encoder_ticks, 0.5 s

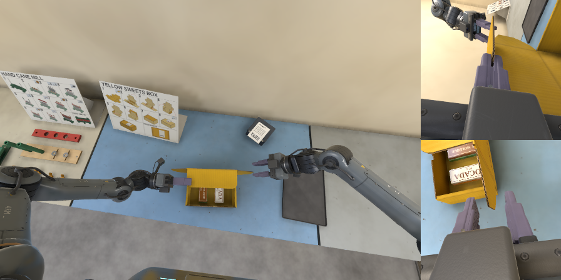R joints 38 60 -66 104 -53 10 29, 378 -177 226, -6 68 -73, 100 5 -3, 36. L joints 49 52 -126 95 36 46 -43, 296 104 233, 7 -100 0, 3 0 -100, 2. Torso joints 717. Base. Camera 216 6 944, 36 4 -93, 10 -99 0
2478,2726,1302,3229,1447,2161,2377,36,2611,2644,620,3126,2463,2568,1557,2,717,0,0,2048

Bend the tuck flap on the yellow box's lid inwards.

2478,2727,1302,3230,1447,2161,2377,36,2580,2599,622,3046,2509,2586,1286,0,716,0,0,2048
